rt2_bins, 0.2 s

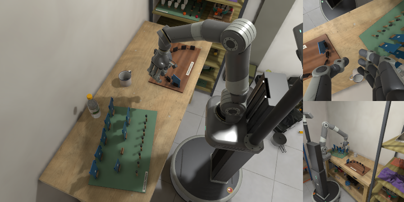R 452 -193 267, 8 9 -99, 64 76 12, 26, tips 0 -26 176, 30 24 178, 0 24 178, -30 24 178. Base. Camera 361 697 1338, 9 -55 -83, -99 -15 0

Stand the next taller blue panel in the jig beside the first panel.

0 151 158 124 130 128 109 211 128 128 128 128 128 128 128 128 128 128 128 128 128 128 128
